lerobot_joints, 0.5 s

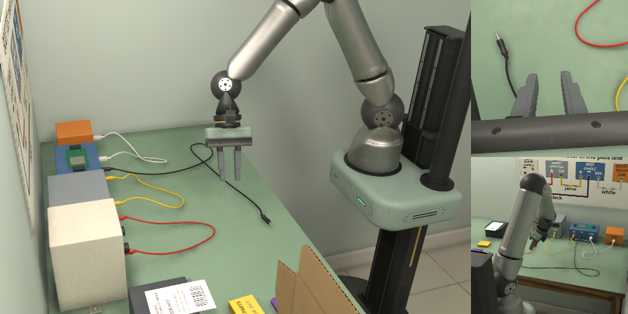R joints 30 24 29 116 23 42 -103, 498 53 98, 7 45 -89, 99 -15 1, 26. Torso joints 472. Base. Camera 874 1077 743, -31 -82 -48, -94 33 4
{"j1.pos": 30.3, "j2.pos": 24.4, "j3.pos": 29.0, "j4.pos": 116.3, "j5.pos": 23.1, "j6.pos": 41.7, "j7.pos": -102.7, "grip.pos": 24, "t1.pos": 472.1, "forward.pos": 0.0, "left.pos": 0.0, "turn_left.pos": 0.0}

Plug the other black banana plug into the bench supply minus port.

{"j1.pos": 27.1, "j2.pos": 24.4, "j3.pos": 32.9, "j4.pos": 123.5, "j5.pos": 21.4, "j6.pos": 41.4, "j7.pos": -115.0, "grip.pos": 24, "t1.pos": 472.4, "forward.pos": 0.0, "left.pos": 0.0, "turn_left.pos": 0.0}
